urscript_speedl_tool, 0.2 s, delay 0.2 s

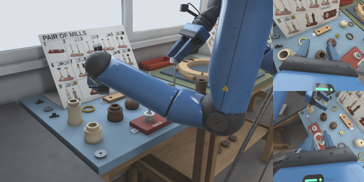R 130 215 844, -65 71 -27, -38 0 93, 36. L -103 315 818, -3 57 82, 100 1 4, 57. Base. Camera 422, 0 38 93, 100 0 0

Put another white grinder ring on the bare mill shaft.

speedl(in_tool([-0.080, 0.000, 0.075, 0.00, 0.00, 0.00]), a=5) # right
rq_move(254) # right
speedl(in_tool([0.000, 0.000, 0.000, 0.00, 0.00, 0.00]), a=5) # left
rq_move(100) # left
set_base([0.000, 0.000, 0.00])
